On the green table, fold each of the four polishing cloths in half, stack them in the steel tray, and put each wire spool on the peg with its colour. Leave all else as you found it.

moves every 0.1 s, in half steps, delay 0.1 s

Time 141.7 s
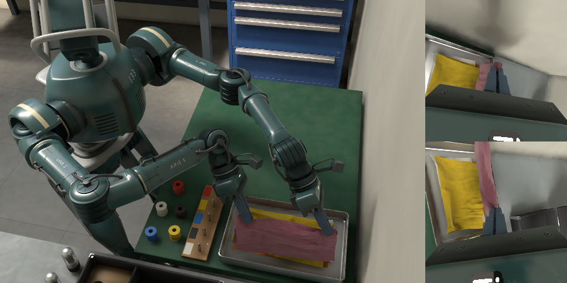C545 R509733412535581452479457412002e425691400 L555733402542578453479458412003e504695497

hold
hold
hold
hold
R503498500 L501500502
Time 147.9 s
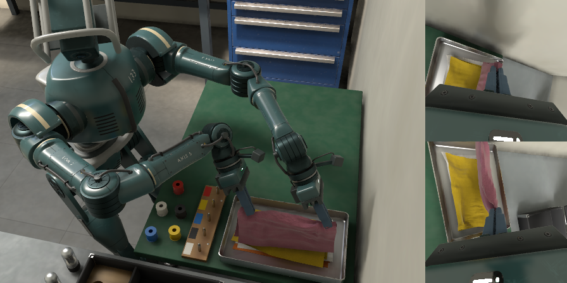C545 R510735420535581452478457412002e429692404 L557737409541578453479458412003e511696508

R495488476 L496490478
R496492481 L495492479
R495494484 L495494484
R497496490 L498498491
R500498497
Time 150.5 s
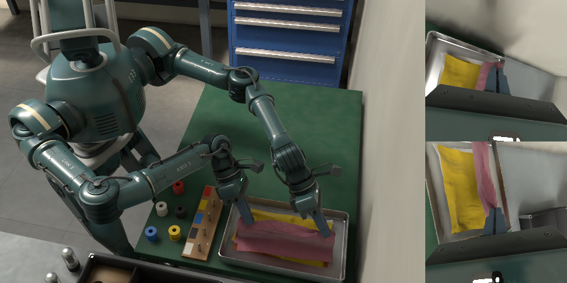C545 R510743418535581452478457412002e429695403 L557744408542578453479458412003e510700506

R505520521 L504518519
R504520522 L504518519
R503520520 L505520521
R504520519 L505520521
R505520521 L505520521
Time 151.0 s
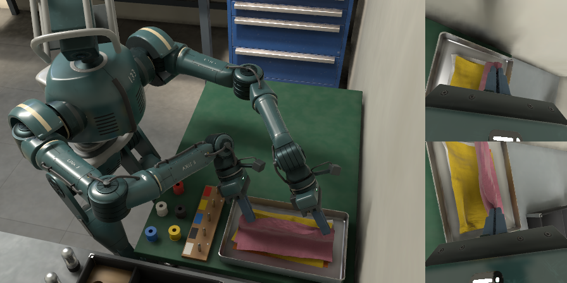C545 R511749424535581452478457412002e432699406 L558749414542578453479458412003e514702512

R505520521 L504518519
R504520519 L504518519
R504518519e508502511 L504518519
R503518518 L504518519
R503516518 L505518516
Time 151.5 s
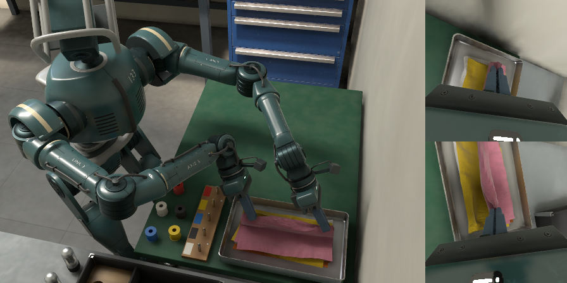C545 R513754429535581452478457412002e435701410 L559754419542578453479458412003e516704517

R503516518 L505514516
R505516516 L502514513
R504514515 L504514515
R502512513 L502514513
R502510513 L503512510
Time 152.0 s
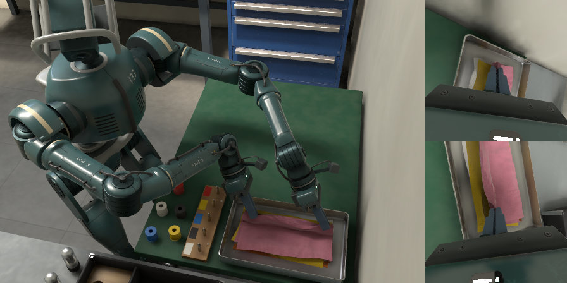C545 R514758434535581452478457412002e437704414 L560759424541578453479458412003e518706522

R503510510 L504510509
hold
R500502503
hold
R500500500
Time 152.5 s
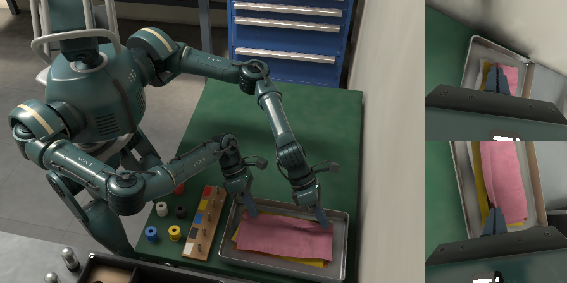C545 R514760436535581452478457412002e438705415 L561761426541578453479458412003e518707523

hold
L500500500
R499500498
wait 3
R501500502500500500512 L501498504500500500511
R502500506500500500522 L502498506500500500521
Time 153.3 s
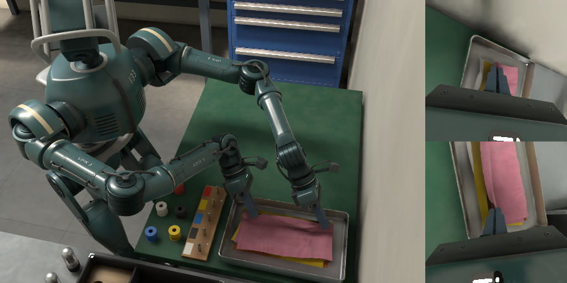C545 R514760436535581452478457412002e438705415 L561761426541578453479458412003e518707523

R502498509 L500498507
R502496509 L502498509
R502496509 L503496510
R503494510 L503494510
R503488510 L502488509
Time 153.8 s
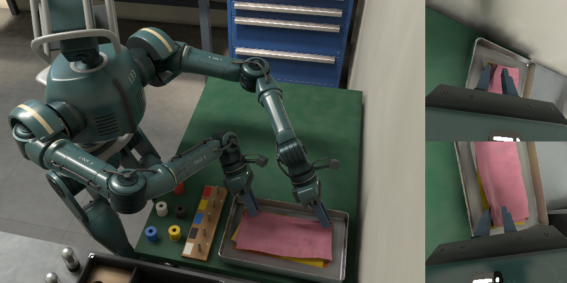C545 R515760437535581452478457412024e439705416 L561760428541578453479458412024e519707526

R501480512 L501480512
R502474516 L502474516500500500503
R501470519500500500503 L501470519
R503466520 L503466520
R503468520 L503466520
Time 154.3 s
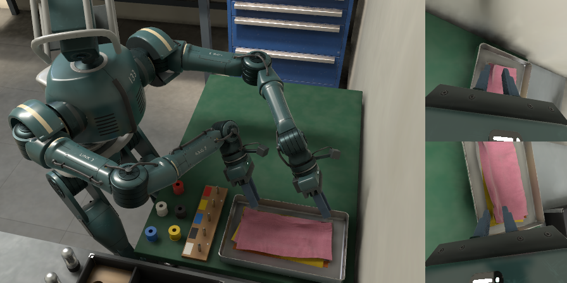C545 R515753442535581452478457412027e441702419 L562753432542578452478458412027e521704530

R501480512 L501480512
hold
hold
L500500500
R496498501503500500507 L496498505500500500508
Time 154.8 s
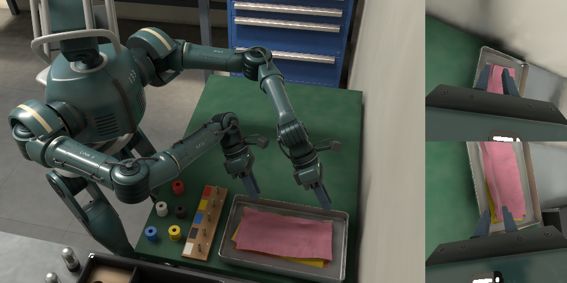C545 R516750444535581452478457412027e442700420 L562750434541578453479458412027e521702533

R477488502508506504500e493490488 L484484529506504501500
R456478505513512508508e489486478 L470470554512508503509
R446474508517514510500 L463464565514510505500
R446478508517514510506 L463468565515510504507
R448482504517514510500 L463472565515510504500
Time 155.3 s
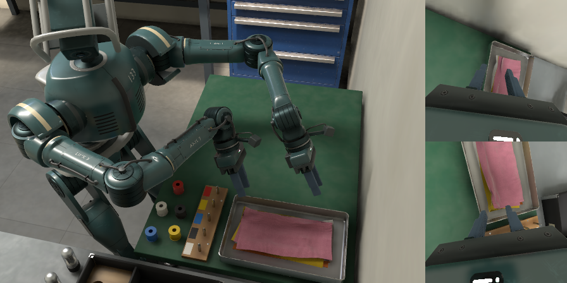C545 R507746446528586458474465410042e439698416 L557744444538581456475463410042e522697542

R447486502517514510507 L460476564514510505505
R447490502516514511500e481474474 L462480563512510503500e499490528
R450494502516514511500e479462475 L462486563514508502500e495486546
R451496501516514508500e478484474 L462490563514508502500
R450498500515512506500e477506472 L462492560515508504500
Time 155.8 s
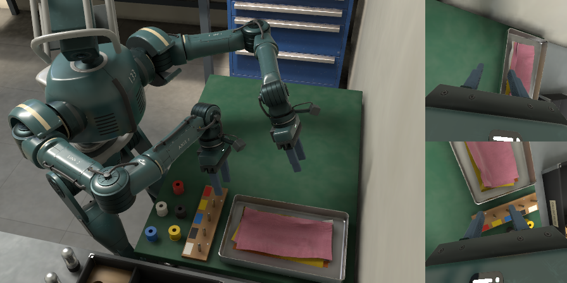C545 R492742447515594471464477410055e434694409 L546738463532588465467476409054e522693556

R450502497515510506500e473506470 L461492559514508505500
R453504497515510506500e470496470 L463494557512508503500
R455502496514510505500e469486471 L463492555512508503500
R455504496514510505500e471496474 L464494552514506502500
R456508495512510506500e471508474 L465496551514506502500
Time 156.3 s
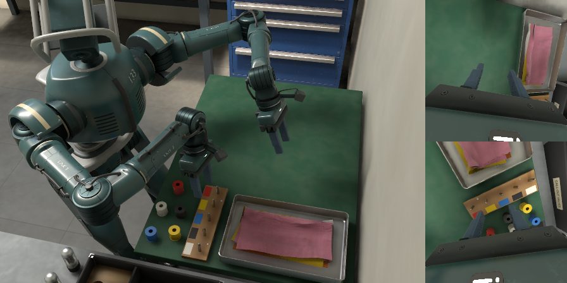C545 R479742446508598483456488411055e426694401 L535735479527593474460486409054e520690568

R458508494512508506500e468508474 L467498549512506503500
R460506493511508504500e469512475 L469496548510506503500
R461508491511508504500e468514477 L469496545510506503500e489498528
R464510492511508504500 L469498543511506502500
R467512492511508504500 L471502541511506502500
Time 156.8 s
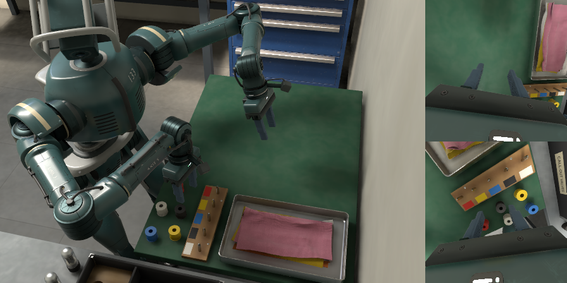C545 R467745444503600493449495414055e417696394 L526735493524595482455495411054e517689577

R470508493510508503500 L473498537508504501500
R470510493508506504500 L475500533507504502500
R482508496 L487500520504502502500
hold
L500500500
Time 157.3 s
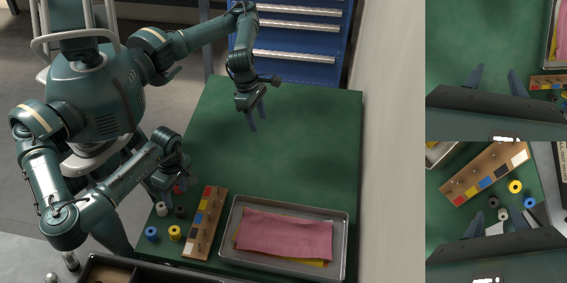C545 R460747443500600500445500417055e410700389 L521734501523596487452499412054e514690582

hold
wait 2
R501506502
R504514505
R503522508
R503526508
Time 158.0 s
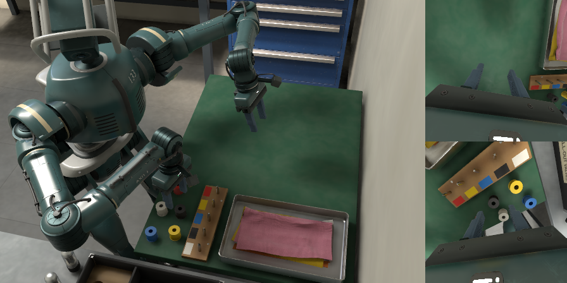C545 R461748443500600500445500417055e410700390 L521734501523597487452499412054e514690582

R502530506
R502530506
R502530503
R501532502
R500532500
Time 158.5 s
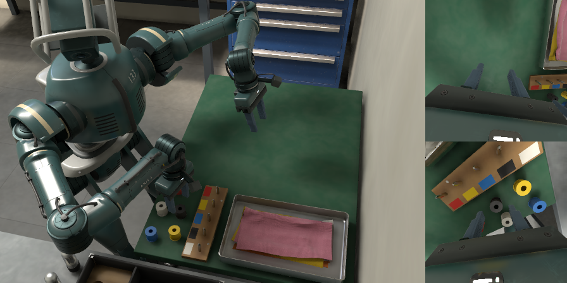C545 R462756445500600500445499417055e411705390 L521734501523597487452499412054e514690582

R500532500
R500530500
R500526500
R500522500
R500518500
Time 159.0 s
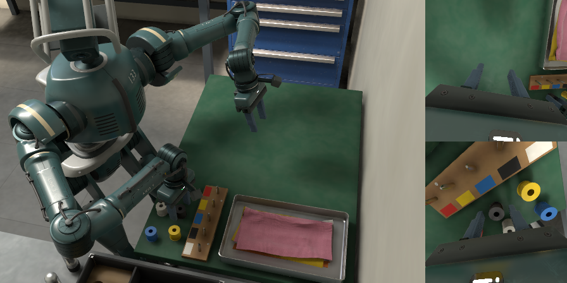C545 R462765445499600500445499417055e411709391 L521734501523597487452499412054e514690582

R500512500
hold
hold
hold
R500498500500500500496
hold
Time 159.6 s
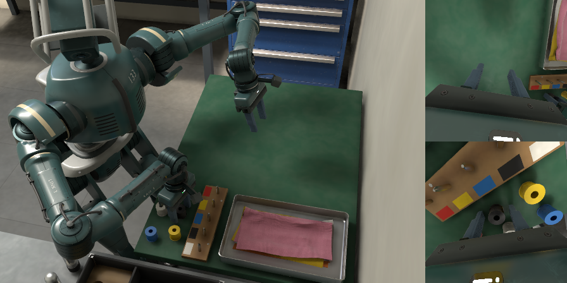C545 R462767445500600500445499417055e411711391 L521734501523597487452499412054e514690582

R500500500500500500496
hold
R498500501500500500496
hold
R500500500500500500496
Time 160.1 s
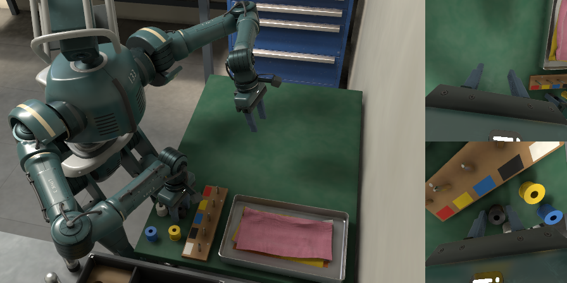C545 R462767445500600500445499417043e411711391 L521734501523597487452499412054e514690582

hold
R500500500500500500496
hold
R500500500500500500496
hold
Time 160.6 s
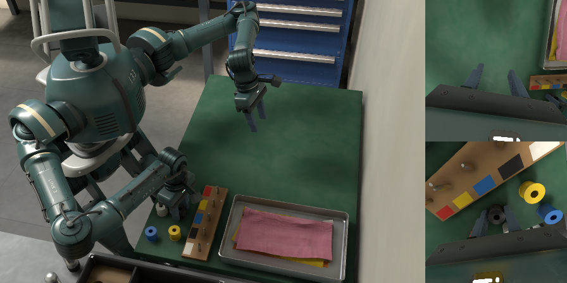C545 R462767445500600500445499417035e411711391 L521734501523597487452499412054e514690582

R500500500500500500496
hold
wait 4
R500490500
R500480500
R502474499500502500500
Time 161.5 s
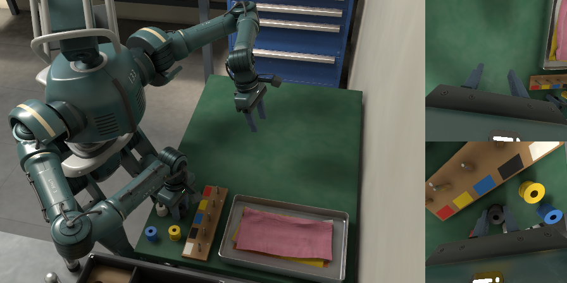C545 R462767445500600500445499417031e411710391 L521734501523597487452499412054e514690582

R500472497500506500500
R500468497500510500500
R503464498500512500500e500476497
R506462495500512500500
R508462491500514500500
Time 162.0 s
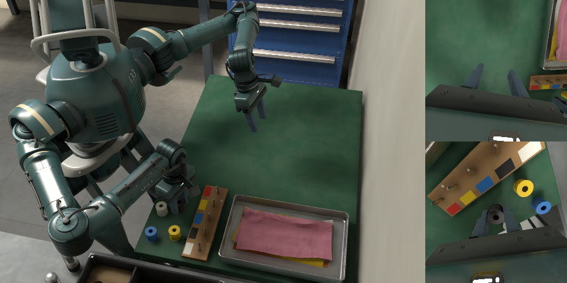C545 R462758445500600500439500420031e411706390 L521734501523597487452499412054e514690582

R512466486500516500500
R519468479500516500500
R524476475500516500500
R526484471500516500500
R529490469500516500500
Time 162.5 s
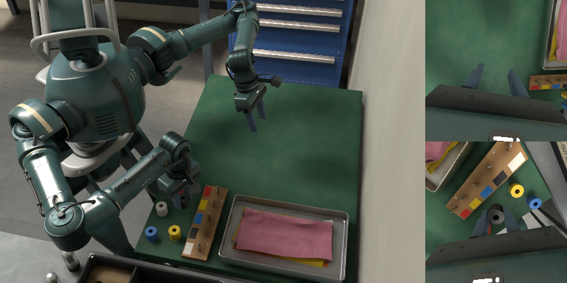C545 R466749440500600500428500430031e411701390 L521734501523597487452499412054e514690582

R531496467499516498500
R529500469499514498500
R526504471500514500500
R524508472500514500500
R525510474500514500500
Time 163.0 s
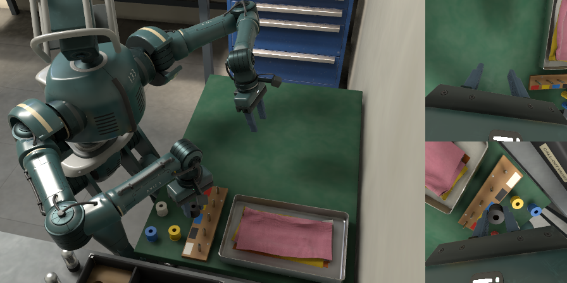C545 R473748432500600500420500440031e412701391 L521734501523597487452499412054e514690582

R521514477500510500500
R517516483499506498500
R510518487
R507518492
R504512495
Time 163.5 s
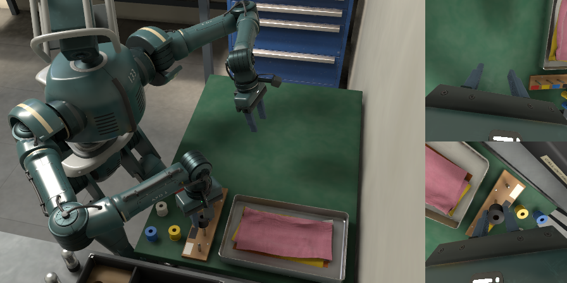C545 R479752426500600500415500448031e413703391 L521734501523597487452499412054e514690582

hold
hold
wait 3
R500500503
hold
R501500502
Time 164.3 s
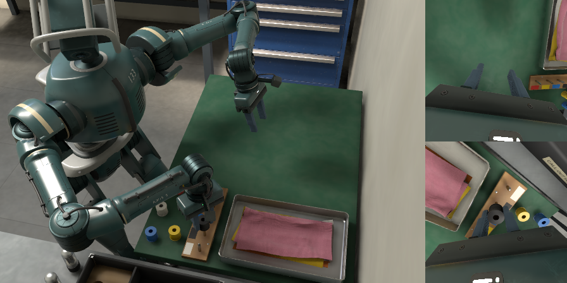C545 R479754425500600500415500448031e413703391 L521734501523597487452499412054e514690582

hold
hold
R499500498
R499504496
R500506497
R500508500e500498500
